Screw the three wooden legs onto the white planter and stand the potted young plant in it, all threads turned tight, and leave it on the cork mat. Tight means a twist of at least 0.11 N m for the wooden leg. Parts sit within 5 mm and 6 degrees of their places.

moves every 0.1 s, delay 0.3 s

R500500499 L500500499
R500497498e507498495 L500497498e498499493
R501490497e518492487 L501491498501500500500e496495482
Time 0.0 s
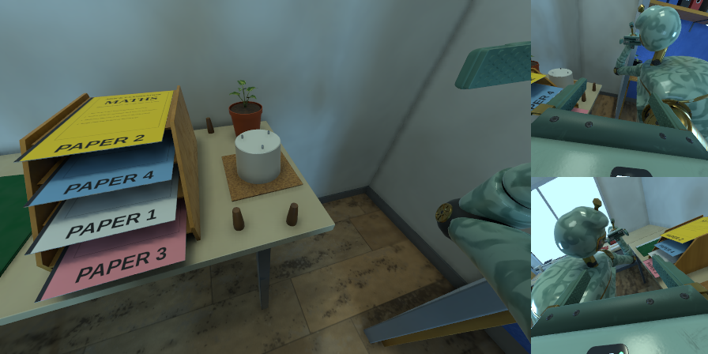C543 R533510266402507483484513598110e594575295 L434523244594507533533504406110e385590241 E491543

R501483496501500500500e524484479 L501483497e496488474
R501477497e524478477 L500478496e496482472
R500472498e523472478 L500473497e494476474
R500474499e518473480 L500474499e495476478
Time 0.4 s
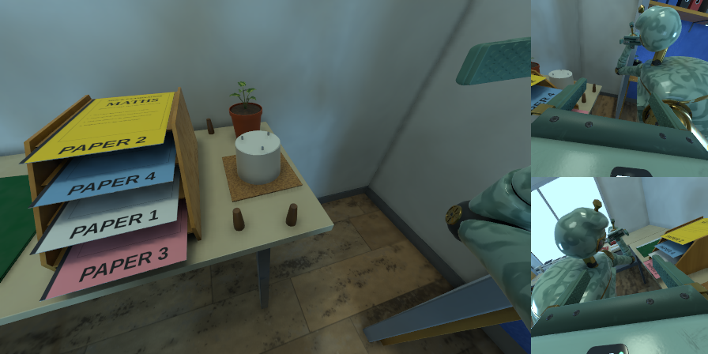C543 R533510267402507483484513598110e598576294 L434523245594507533533504406110e384591239 E491543

R500499499500500500500 L500500499e500500500 B500500500
hold
hold
hold
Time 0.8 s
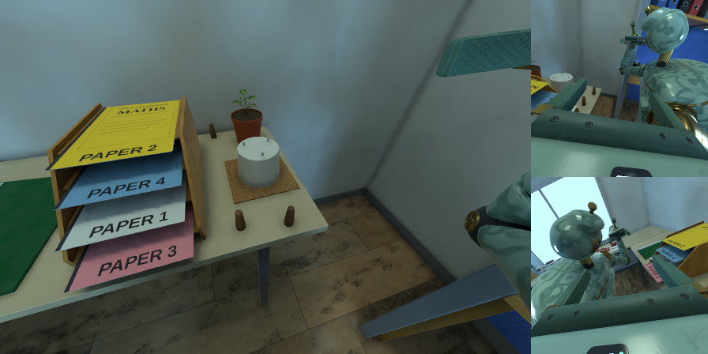C543 R532509270402507482483512598110e605574290 L434522248594507533533503406110e382591233 E491543

R500500499
hold
L500499499 B501498504
B504492513
B507485525
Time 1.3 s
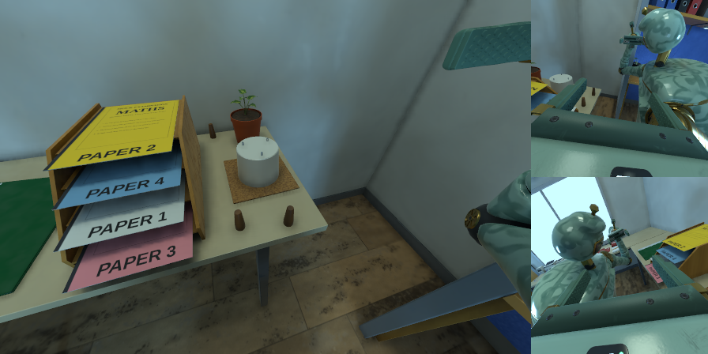C543 R532509270402507482483512598110e604574291 L434522247594507533533504406110e381591234 E491543

B511477537
B515470547
B518465556
B521460565
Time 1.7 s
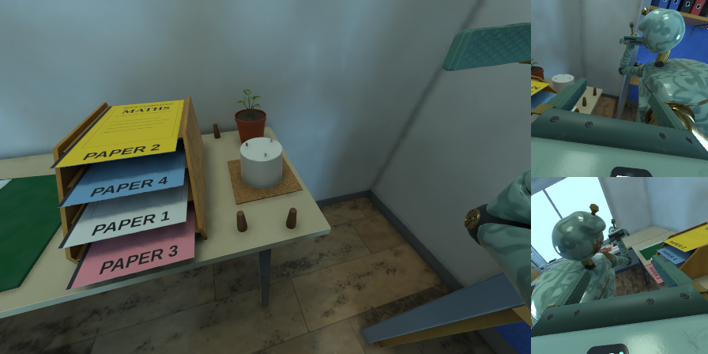C543 R532509270402507482483512598110e604574291 L434522247594507533533504406110e381591234 E491543

B522457570
B524455574
B524454575
B525454575
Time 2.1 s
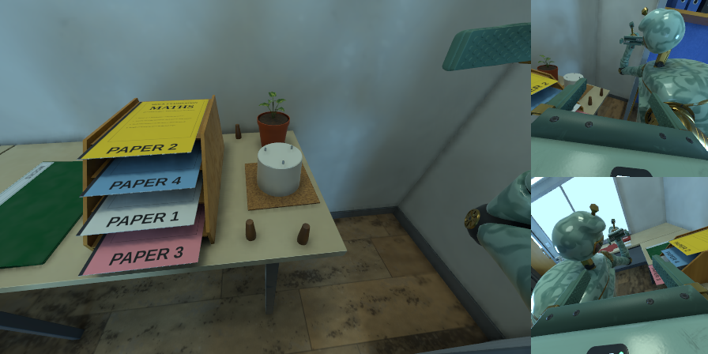C543 R532509270402507482483512598110e604574291 L434522247594507534533504406110e381591234 E491543

B524455573
B522458568
B519462562
B516468552
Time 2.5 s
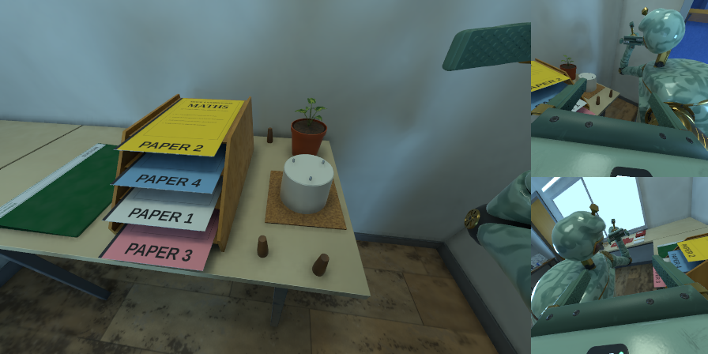C543 R532509270402507482483512598110e604574291 L434522247594507534533504406110e381590234 E491543

B514473544
B510480532
B506488520
hold
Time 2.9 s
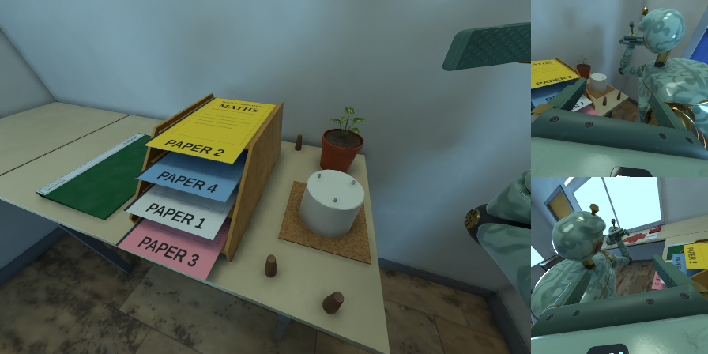C543 R532509270402507482483512598110e604574291 L434522247594507534533504406110e381590234 E491543

hold
hold
hold
hold
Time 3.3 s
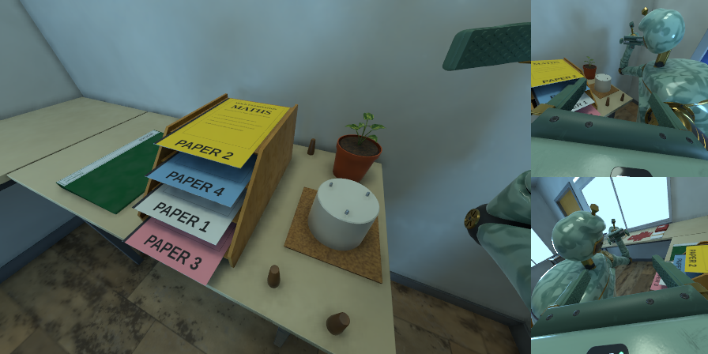C543 R532509270402507482483512598110e604574291 L434522247594507534533504406110e381590234 E491543

hold
R500499499 L500499499
R500494498e510493491 L500494498e498495490
R501486496501500500500e520483481 L501486497501500500500e497487480
R501478495e521475477 L501479495e497480476
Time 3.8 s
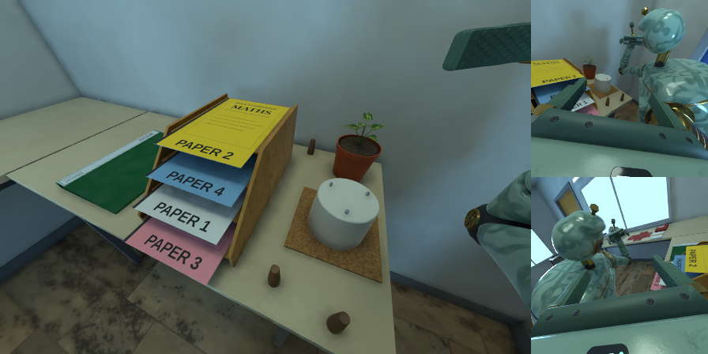C543 R532509270402507482483512598110e604574291 L434522247594507533533504406110e381590234 E491543

R500473497e519470478 L501475497e496475477
R500473500e516469480 L500474500e495473480
R500476501e513472482 L500476500e497475482
R500479501e511476483 L500479500e499477483
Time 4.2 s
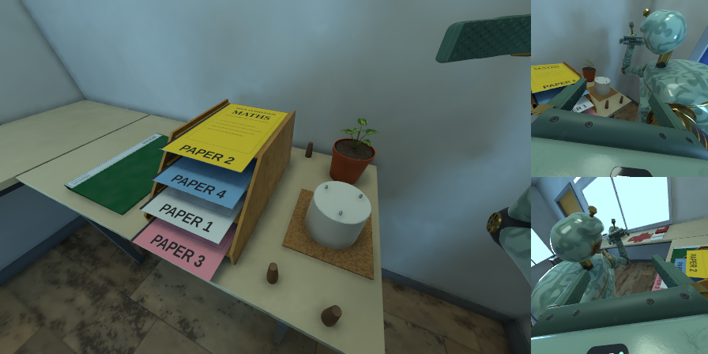C543 R532508272402507482483511598110e610573288 L433521250594506533533505406110e379592231 E491543

R500482502e510478482 L499483502e501480483
R500488503499500500500e510483481 L499489502e503485482
R500496502e508492486 L500496502499500500500e502493487
Re505497494 Le499498495
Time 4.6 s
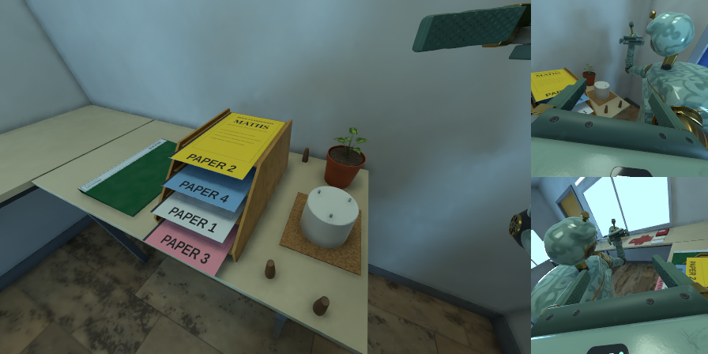C543 R531508278402507482483511598110e615570286 L432521256594506533533505406110e377590228 E491543

hold
hold
hold
R500502502500503497500 L498502503
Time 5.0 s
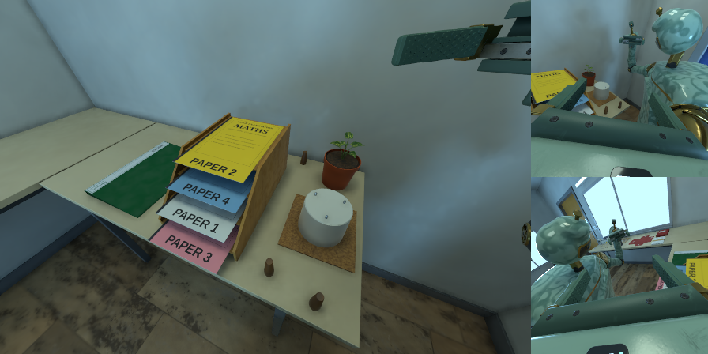C543 R530510281402507482483512598110e618569282 L432523259594507533533504406110e378590224 E491543

R500505507500505494500 L495508509
R500510513501509488500 L491514517
R500514519501513483500 L488520526
R501517523501517479500 L484526532
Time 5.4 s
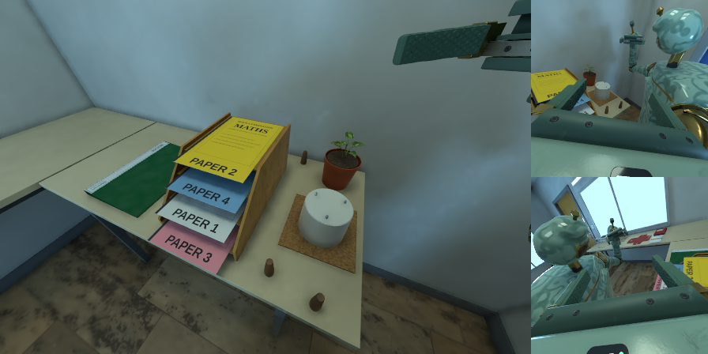C543 R530511282402510485486513598110e619568282 L431524260594507533533504406110e377590224 E491543

R503519527501520477500 L482530537
R504520529501521478500 L481531539
R505521530501522479500 L481532540
R506522532501523479500 L481532540
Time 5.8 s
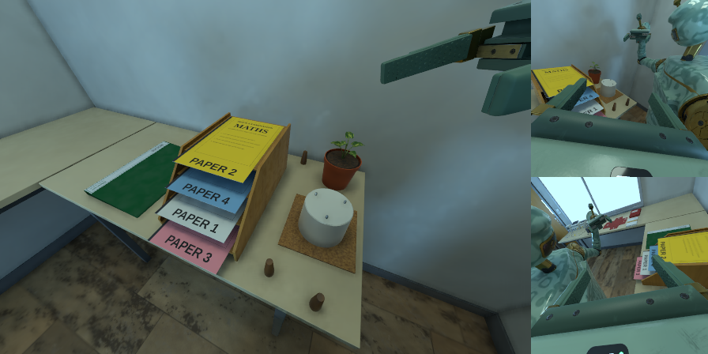C543 R531518291407537505510512599110e625555277 L425534272594506533532504406110e380594222 E491543

R506523534500524480500 L481531540499498502500
R506525540499525482500 L482530542498497503500e496492512
R506528546499526485488 L484528542496495504500e496491515
R505531549498526490500 L493518537492490508500e493488512
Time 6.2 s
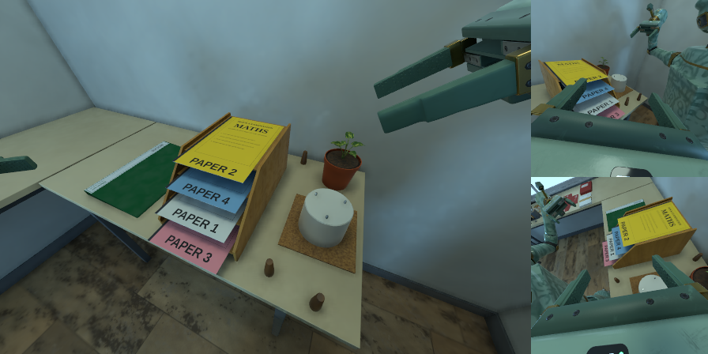C543 R533527305430563533544502590110e625543279 L417548290594506533533504406110e380595221 E491543

R504532551496524496474 L503506530487485513500e490484509
R504533552495522502500 L510496523485482514500
R503533552495519505485 L512490517484480514468
R502533552495517507500 L512488515485478514500
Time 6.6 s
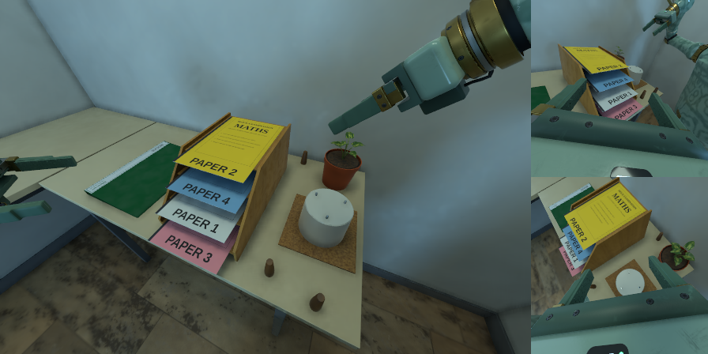C543 R536542328462576553577495564072e618539288 L413558308588522543545497411110e377589228 E491543

R501533551495517508500 L512487514486477513460
R501534551495517507500 L513486513487477512460
R502534552495518506500 L512486513487476511460
R503534552496520502500 L511486513488475510472
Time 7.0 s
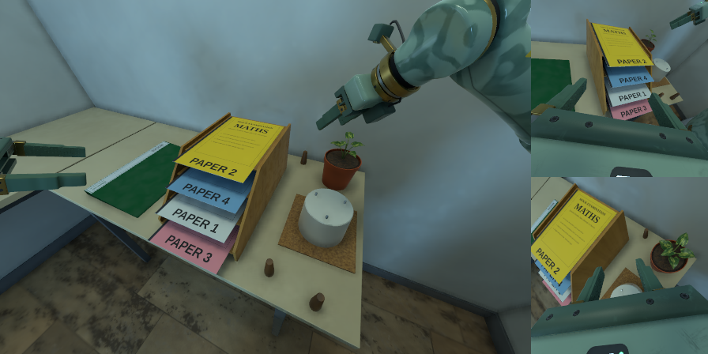C543 R537555348469577555590505544057e614544291 L417555315568547557568490427110e373580231 E491543

R503534550497521497500 L511486512490475510500
R503531546498522493500e466496521 L509486510493477510500
R504527541499521491500e466486519 L508487508495480508500
R503518529501516493500e472485514 L506491505497486506500
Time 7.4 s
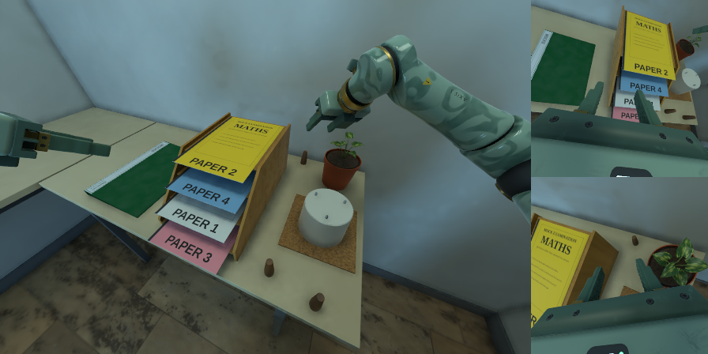C543 R539570371481580557598512515057e606551298 L423551321536568564590491458055e370564242 E491543

R501510518501510496500e482489508 L503494502498491504500
R500504508501505498500 L501496500
hold
hold
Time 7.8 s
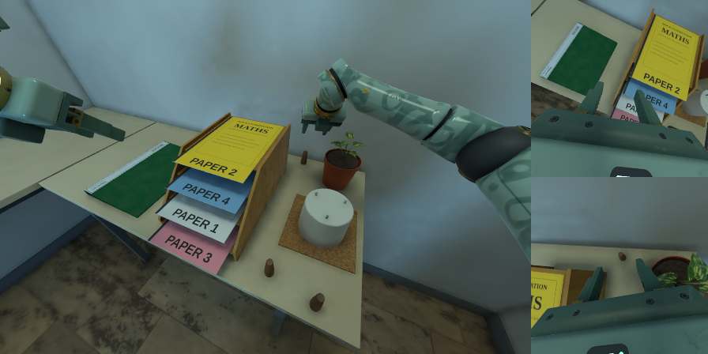C543 R541580387506582557599501488057e592547306 L426547325511576564599500484055e374551255 E491543

hold
hold
hold
R499503501499500500497
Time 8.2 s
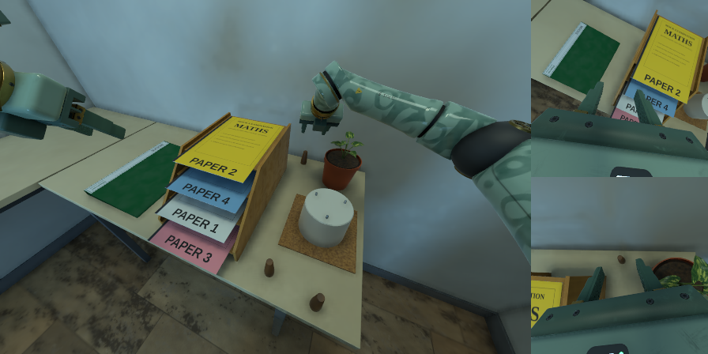C543 R541581388508581558599500486057e590545307 L426546325509576564599500486055e375549257 E491543

R499507503499500500494e496499501
R499515506498501500500e493499502
R499520510497502501497e489501504
R498526513496503501500
R498528514496503501500
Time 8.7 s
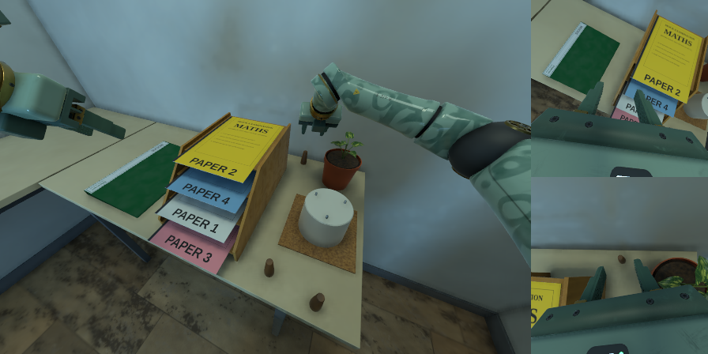C543 R540583389508582557599500486051e589545308 L426546325509576564599500485055e375549257 E491543

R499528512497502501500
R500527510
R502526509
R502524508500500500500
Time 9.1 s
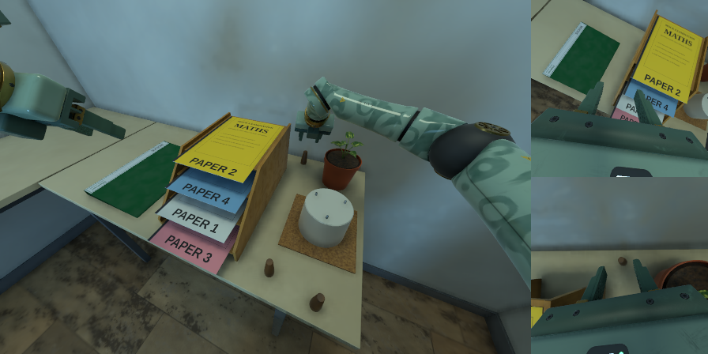C543 R540594394509585552598500482048e582548310 L426546325509576564599500485055e375549257 E491543

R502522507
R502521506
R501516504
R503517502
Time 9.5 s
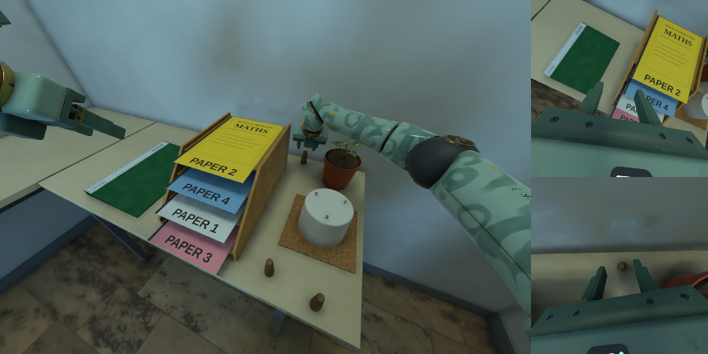C543 R540605398509586550598500481048e576554311 L426546325509576564599500485055e375549257 E491543

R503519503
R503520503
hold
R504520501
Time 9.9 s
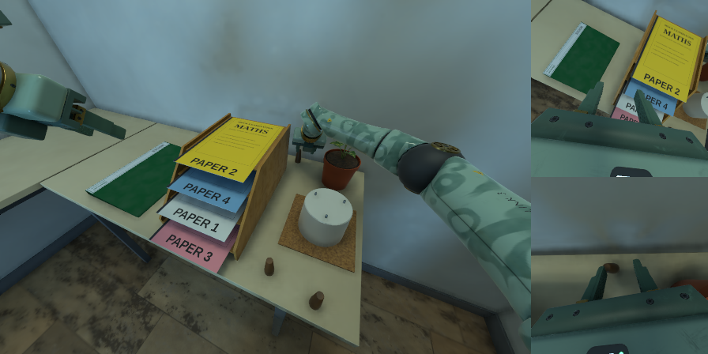C543 R540609402508585552598502482048e574558312 L426546325509576564599500485055e375549258 E491543

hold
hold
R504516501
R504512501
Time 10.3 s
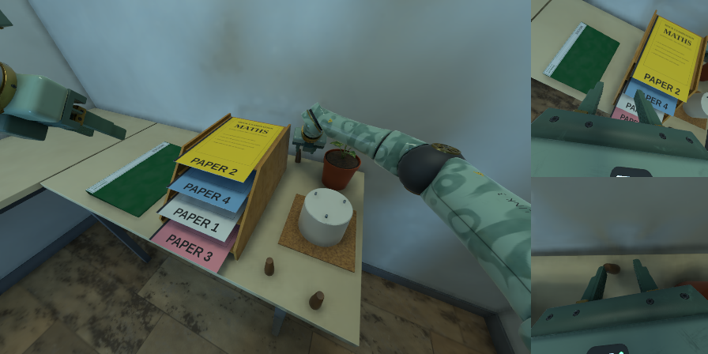C543 R540609402507585553598503482048e575558312 L426546325509576564599500485055e375550258 E491543

R503503501
R503494501
R501483501498498497500
R499475499499494498500
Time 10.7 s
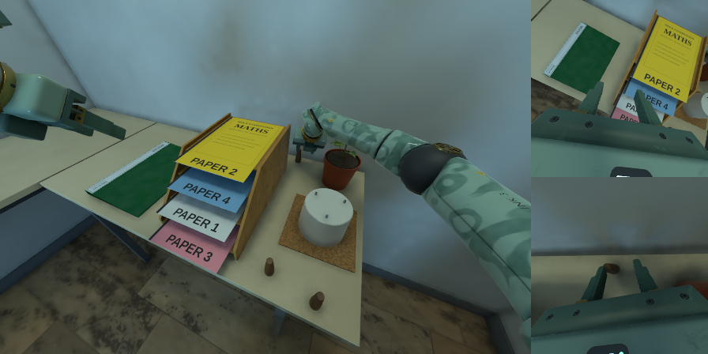C543 R540609401507585552598503482048e575557311 L426546325509576564599500485055e375549258 E491543

R498480499500489499500
R497489500501484500500
R495494502501482500500
R495495502500482500500
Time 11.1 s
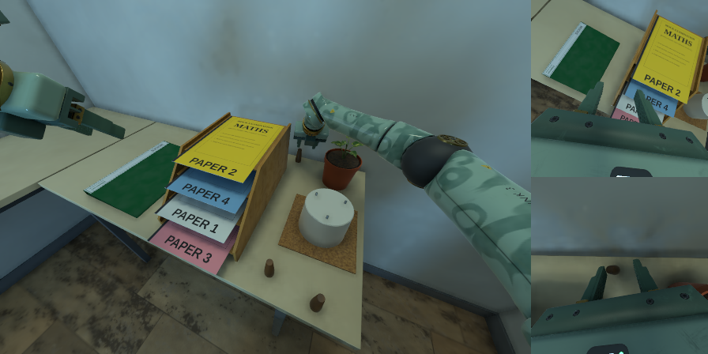C543 R541603401507586551599500486048e575553311 L426546325509576564599500485055e375549257 E491543

R493497502500482501500 L500500499
R493499502500482501500
R493501502500483500500
R493501502501485500500
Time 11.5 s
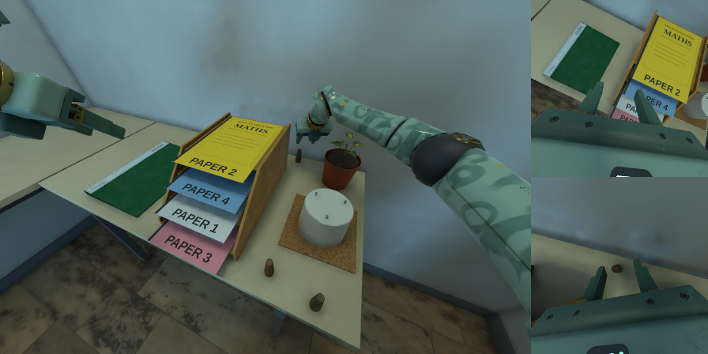C543 R539600402495586551599500511048e578552310 L426546325509576564599500485055e375549257 E491543

R494500502501490500500
R497500501500494500500
R499500500500497500500
hold
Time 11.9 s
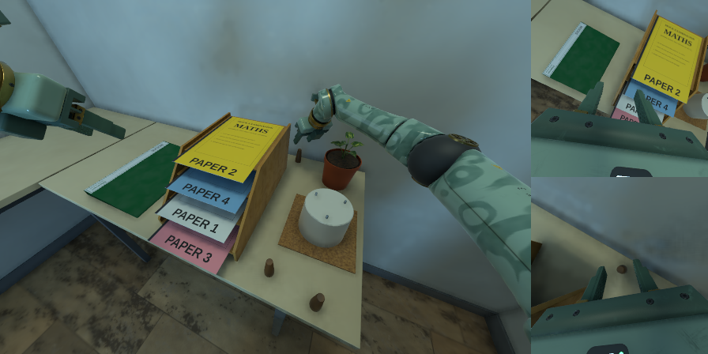C543 R535600403481586547593500538048e576553311 L426546325509576564599500485055e375549257 E491543

hold
hold
hold
R500502499
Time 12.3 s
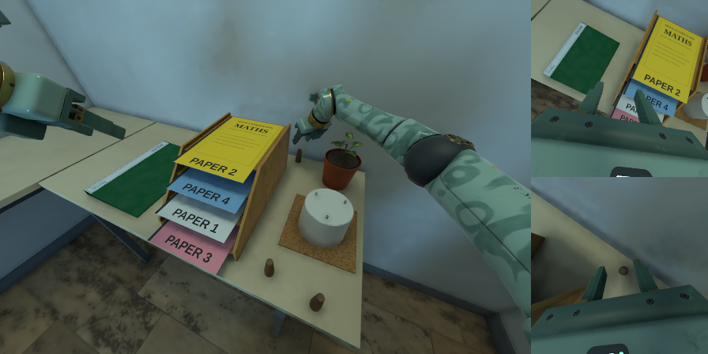C543 R535600403479586547591500542048e575553311 L426546325509576564599500485055e375549257 E491543

R500506500
R500511500
R500516500
R501520500
R501520499
R500515499
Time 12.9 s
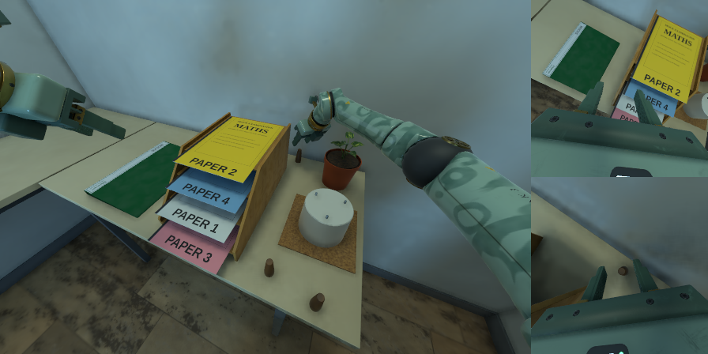C543 R535603403479586546591500542048e575555311 L426546325509576564599500485055e375549257 E491543

R500510499
R500505500
R500503500
hold
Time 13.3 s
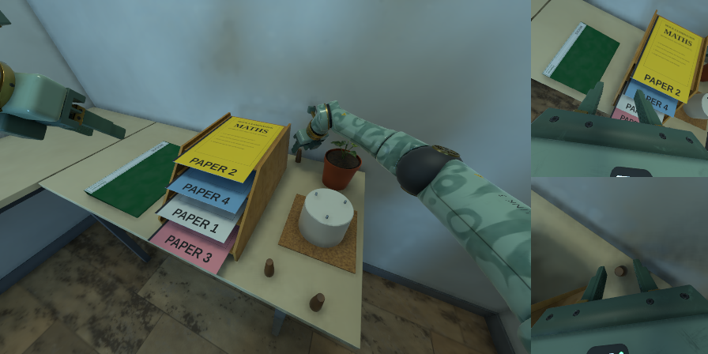C543 R535611403479586546591500542048e574559310 L426546325509576564599500485055e375549257 E491543

R500500499
hold
hold
hold
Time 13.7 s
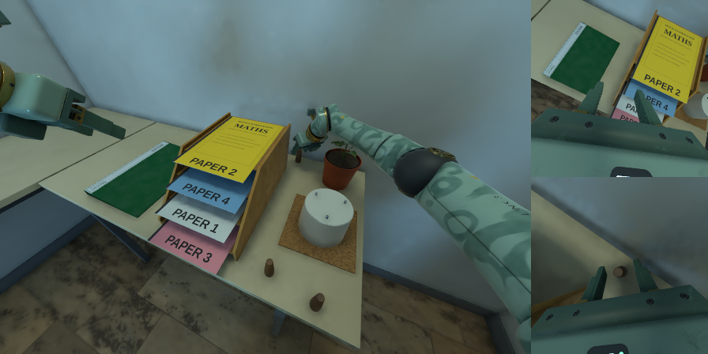C543 R535613403479586546591500542048e573560310 L426546325509576564599500485055e375549257 E491543

hold
hold
R500499499
hold
hold
R499500500500500500485
R498501500500500500460
R499501500500500500464
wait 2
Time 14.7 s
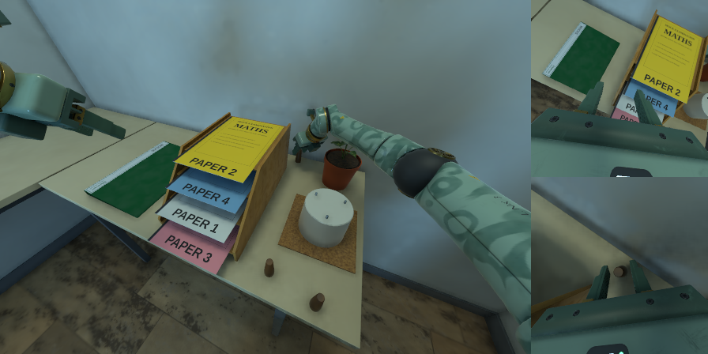C543 R534613403479586546591500542021e573560310 L426546325509576564599500485055e375549257 E491543

R500500499
R500497499
R500491499
R500481500
R500473499
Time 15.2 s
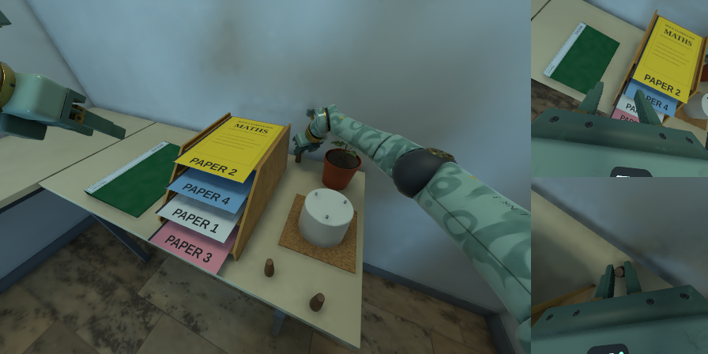C543 R534613403479586546591500542018e573560310 L426546325509576564599500485055e375549257 E491543

R501466499
R503462497
R506457491500499500500
R508456483501498501500
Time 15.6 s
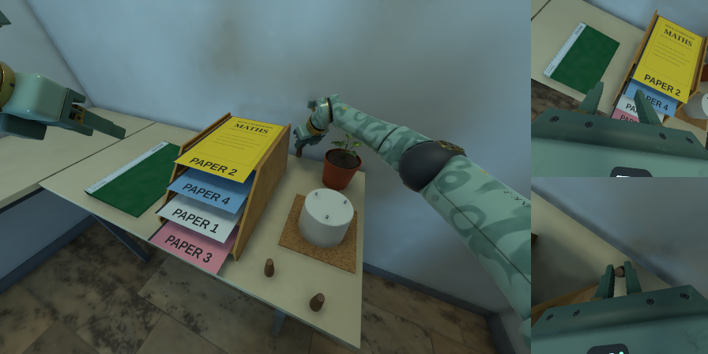C543 R534604403479586547591500541018e574556311 L426546325509576564599500485055e375549257 E491543

R508464467502496501500
R507475451503493500500
R506482442503492500500
R505484439502492500500
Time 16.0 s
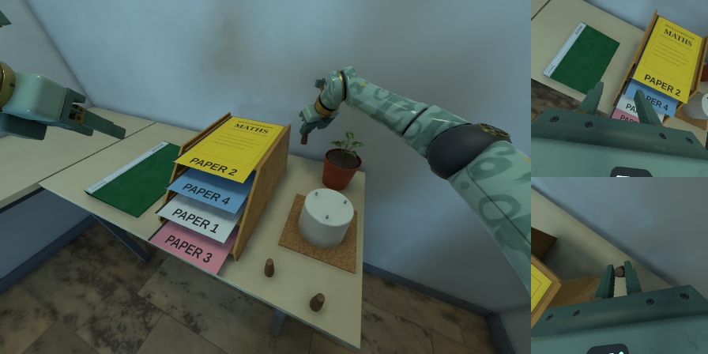C543 R537586398478585548590500543018e582548310 L426546325509576564599500485055e375549257 E491543

R504485438501492499500
R505486437501491498500
R505486437499491499500
R505486437497491499500
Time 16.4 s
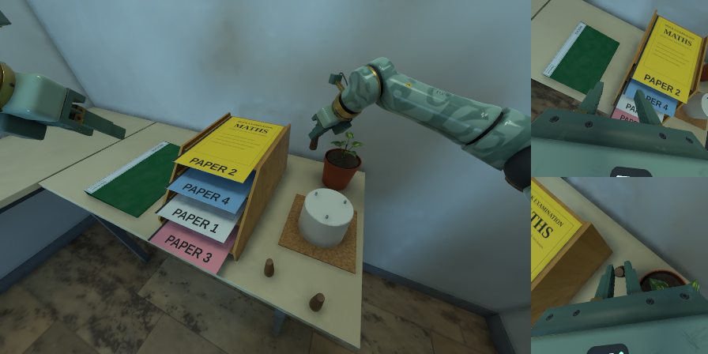C543 R539578373473583549585497553018e605546299 L426546325509576564599500485055e375549257 E491543

R504485436496490499500
R504487438495489500500
R503495453495491500500
R502504470496494500500
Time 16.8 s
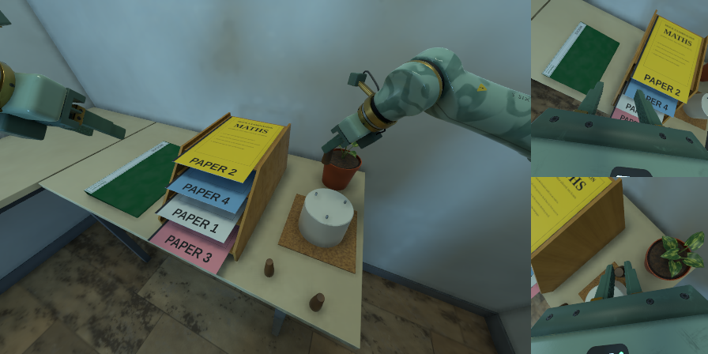C543 R542571343467584544576496565018e621543284 L426546325509576564599500485055e375549257 E491543

R501508485
R500507495
hold
hold
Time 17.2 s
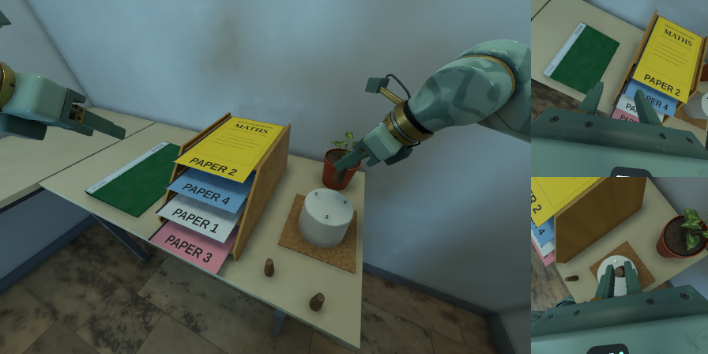C543 R543571328464586536570500571018e626543278 L426546325509576564599500485055e375549257 E491543

hold
R500500499
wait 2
R497502501
R494505502
R490509504
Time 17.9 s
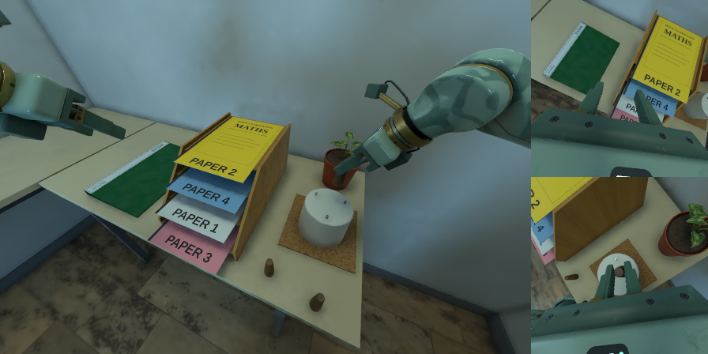C543 R543572328463586536570500572018e626543277 L426546325509576564599500485055e375549257 E491543

R485512505
R484514505
R485515505
R490514504
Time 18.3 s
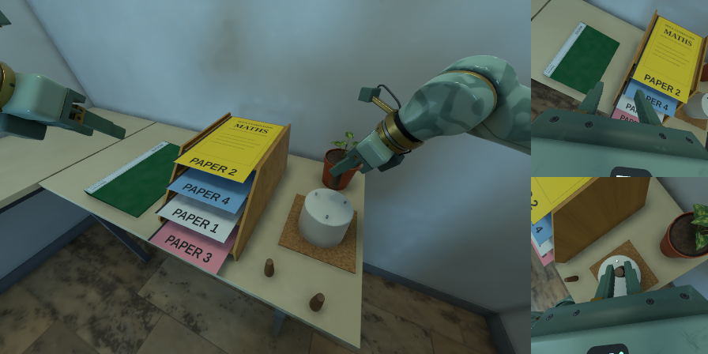C543 R540575329463586536570500572018e625544280 L426546325509576564599500485055e375549257 E491543

R494511502
R497507500
hold
hold
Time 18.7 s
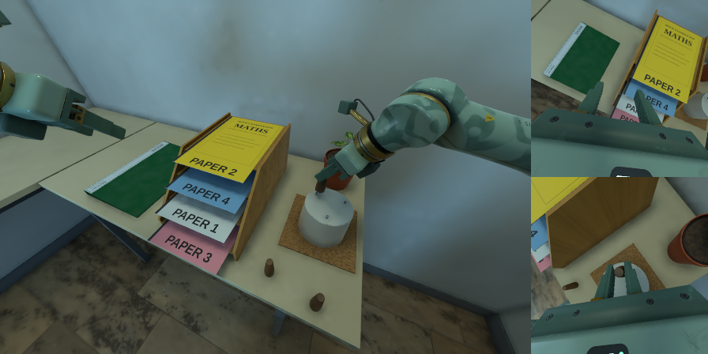C543 R534581331463586536570500572018e621547285 L426546325509576564599500485055e375549257 E491543

R501500500
hold
hold
R500499499
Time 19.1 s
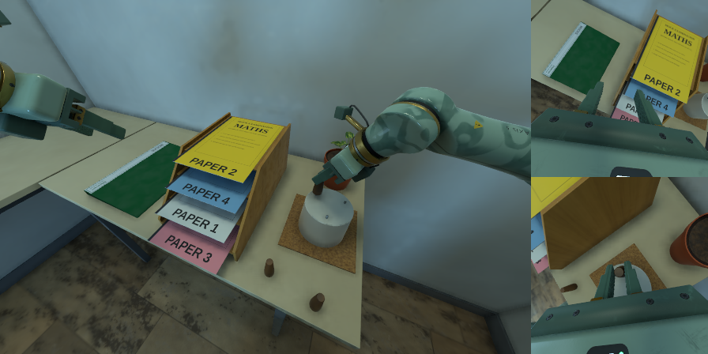C543 R533583331463586536570500572018e620548285 L426546325509576564599500485055e375549257 E491543

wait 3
R500500500
R499502499
R499502499
R500502500
hold
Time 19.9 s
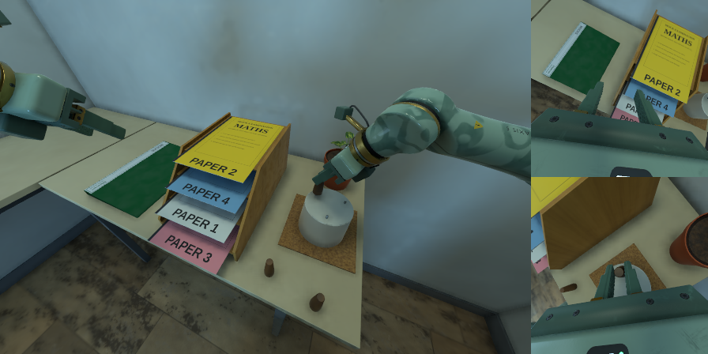C543 R533584332463586536570500572018e620548285 L426546325509576564599500485055e375549257 E491543

R500501499
R500502499
hold
R501501500
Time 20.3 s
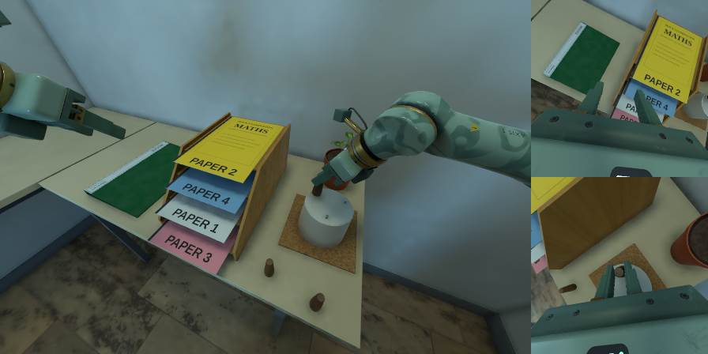C543 R533585332463586536570500572018e620548285 L426546325509576564599500485055e375549257 E491543

R500502499
R500502499
R500503499
hold
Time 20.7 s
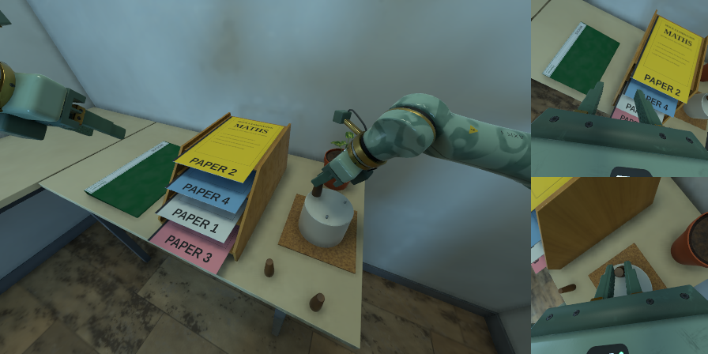C543 R533585332463586536570500572018e620548285 L426546325509576564599500485055e375549257 E491543

hold
R500499499
R500499499499500499500
hold
hold
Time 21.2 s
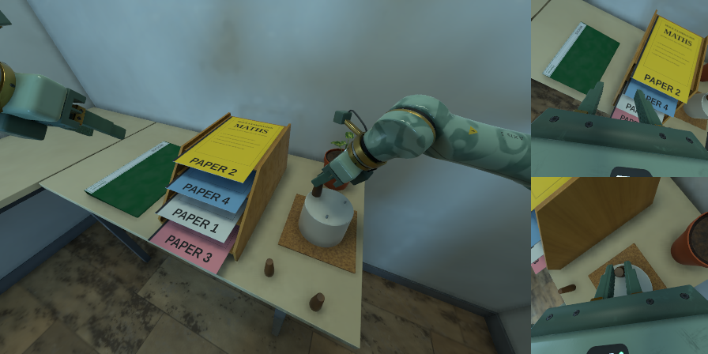C543 R533586332463586536570500572018e621549285 L426546325509576564599500485055e375549257 E491543

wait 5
R500500499
R500500499501500500500
hold
hold
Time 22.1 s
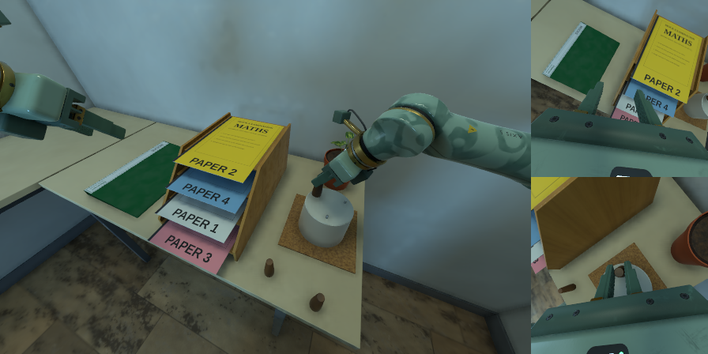C543 R533586332464586535570500572018e620548285 L426546325509576564599500485055e375549257 E491543

hold
R500500499500500500528
hold
hold
hold
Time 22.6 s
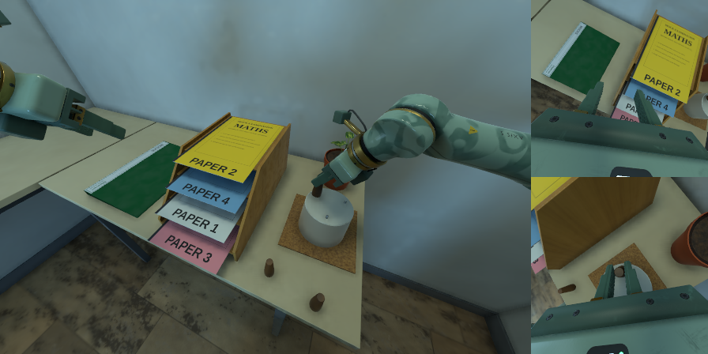C543 R533586332463586536570500572018e620548285 L426546325509576564599500485055e375549257 E491543

R501500500499498498500
R501502499498494493500
R501504498496487487500
R501504497493480481500
